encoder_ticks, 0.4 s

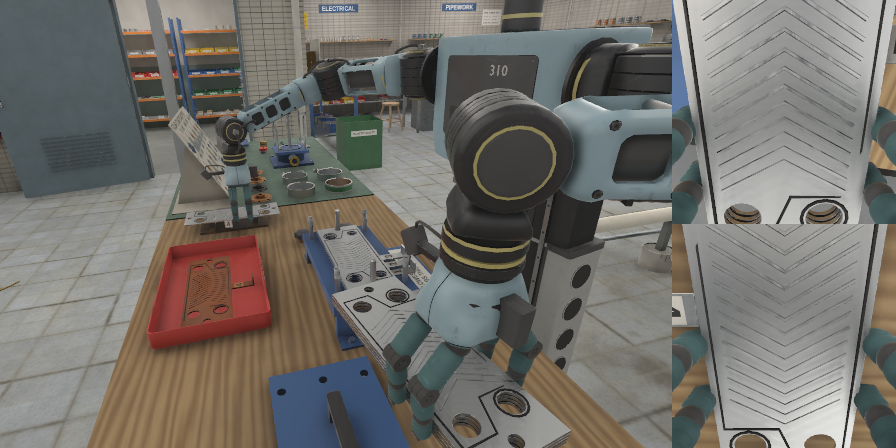R joints 85 73 -105 79 -87 70 -74, 464 -494 891, 0 0 -100, -18 -98 0, 83, tips 19 -49 131, 19 50 132, -19 50 132, -19 -49 132. L joints 92 74 -93 109 -87 87 -146, 442 331 1010, 0 -6 -100, -100 1 0, 83, tips 19 49 131, 19 -50 132, -19 -50 132, -19 50 132. Torso joints 745. Base. Camera 643 525 1291, -38 -83 -41, -90 43 -3
3013,2883,850,2943,1055,2841,1201,83,19,-49,131,19,50,132,-19,50,132,-19,-49,132,3096,2893,992,3283,1059,3041,384,83,19,49,131,19,-50,132,-19,-50,132,-19,50,132,745,0,0,2048

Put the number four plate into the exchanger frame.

3111,2935,919,3006,1039,2999,1214,68,19,-22,129,19,8,126,-19,6,126,-19,-7,127,3097,2896,994,3283,1065,3041,382,68,19,20,129,19,-6,125,-19,-6,125,-19,6,125,745,0,0,2048
